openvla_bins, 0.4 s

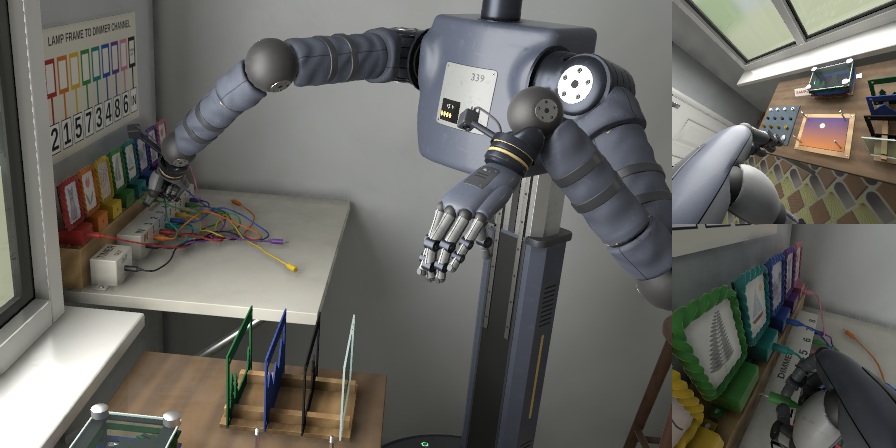R -423 -44 1707, -52 79 34, 11 -33 94, 1, tips 17 35 106, 18 57 108, 7 45 63, -10 43 56, -22 42 51. L 165 49 1029, -5 94 34, 79 -17 59, 96, tips 15 12 123, 21 -106 124, 4 -106 125, -13 -107 122, -28 -104 102. Base. Camera 646, 5 -94 -34

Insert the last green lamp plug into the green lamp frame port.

126 127 127 128 127 132 0 128 128 128 128 128 128 128 128 128 128 128 129 128 128 128 128 128 128 128 128 128 255 128 128 128 128 128 128 128 128 128 128 128 128 128 128 128 128 128 128
